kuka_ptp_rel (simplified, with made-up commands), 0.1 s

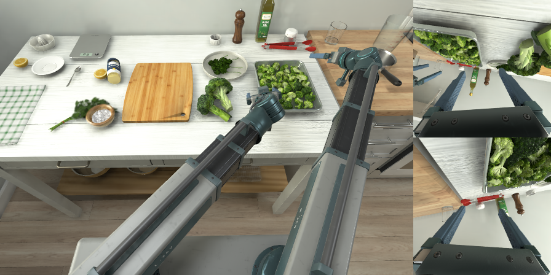R joints 32 151 151 46 -52 -39, 847 -501 129, 82 16 -54, 0 96 28, 80. L joints -42 73 51 -39 -44 68, 641 -213 130, 83 -14 -54, -1 96 -27, 80. Torso joints 670. Camera 34 -3 710, 58 -1 -82, -2 -100 0

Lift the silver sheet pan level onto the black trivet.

END
